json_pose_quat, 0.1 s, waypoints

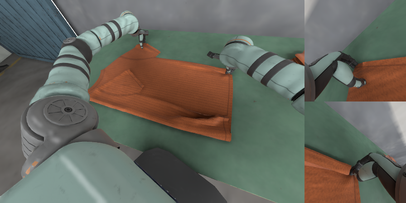R 657 47 12, 0 0 -100, 96 -26 0, 0, tips 12 45 99, 17 34 99, 7 49 105. L 635 560 19, 0 0 -100, -88 -48 0, 45, tips 13 -10 104, 18 -68 106, 3 -68 106. Base. Head 38 50. Camera 166 50 466, 32 39 -86, 60 -79 -14
{"right": {"position": [0.657, 0.047, 0.012], "rotation": [0.001, 0.795, 0.607, -0.001], "gripper": 0.000, "thumb": [0.012, 0.045, 0.099], "index": [0.017, 0.034, 0.099], "middle": [0.007, 0.049, 0.105]}, "left": {"position": [0.635, 0.560, 0.019], "rotation": [0.001, -0.861, 0.509, 0.002], "gripper": 0.045, "thumb": [0.013, -0.010, 0.104], "index": [0.018, -0.068, 0.106], "middle": [0.003, -0.068, 0.106]}, "base": [0.000, 0.000, 0.000], "head": [0.664, 0.873]}

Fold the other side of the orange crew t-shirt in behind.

{"right": {"position": [0.657, 0.047, 0.010], "rotation": [0.001, 0.791, 0.612, 0.000], "gripper": 0.001, "thumb": [0.017, 0.066, 0.084], "index": [0.016, 0.025, 0.093], "middle": [0.004, 0.035, 0.098]}, "left": {"position": [0.636, 0.561, 0.014], "rotation": [0.000, -0.862, 0.507, -0.002], "gripper": 0.046, "middle": [0.003, -0.069, 0.106]}, "head": [0.661, 0.872]}
